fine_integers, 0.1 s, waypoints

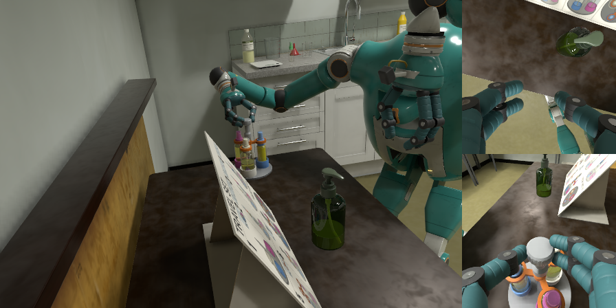R 401 -403 185, 25 83 -50, 96 -27 4, 24, tips 0 -20 145, 12 20 146, -12 22 146. L 513 149 280, 9 -8 -99, -33 -94 5, 35, tips 0 27 145, 12 -26 146, -12 -25 146. Base. Camera 1116 398 527, -57 -72 -39, -75 65 -11
40091,-40276,18485,-18241,-14228,-10908,2420,0,-2048,14479,1151,2012,14592,-1151,2153,14633,51303,14872,27994,30310,-5045,1498,3518,0,2657,14516,1152,-2593,14646,-1151,-2549,14623,0,0,0

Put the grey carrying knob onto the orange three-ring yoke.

40093,-40277,18053,-18247,-14231,-10907,953,0,-910,14094,1151,1262,14373,-1152,1181,14332,51315,14903,27990,30301,-5044,1617,3580,0,2668,14514,1152,-2694,14631,-1152,-2647,14612,-1,11,-3
